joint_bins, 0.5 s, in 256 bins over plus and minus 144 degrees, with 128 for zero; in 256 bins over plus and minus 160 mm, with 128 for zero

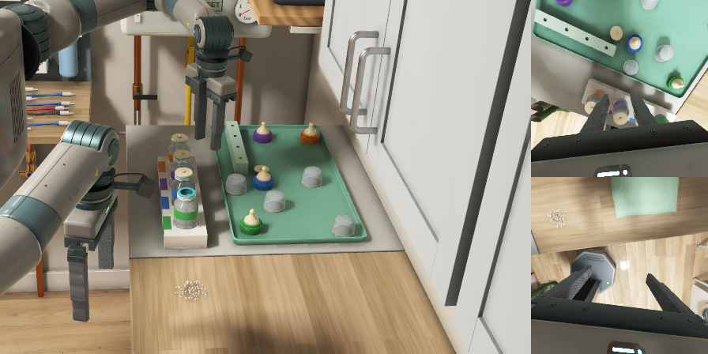R joints 93 63 -81 144 100 -96 82, 375 -281 184, 0 0 -100, 0 -100 0, 128. L joints 90 69 -88 129 -88 91 -73, 451 354 137, -1 -1 -100, 73 -68 0, 49. Torso joints 771. Base. Camera 716 -1343 1052, -6 86 -51, 99 12 8

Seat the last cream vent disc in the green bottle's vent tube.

128 128 128 128 128 128 128 255 124 126 127 111 125 125 115 98 128 128 128 128
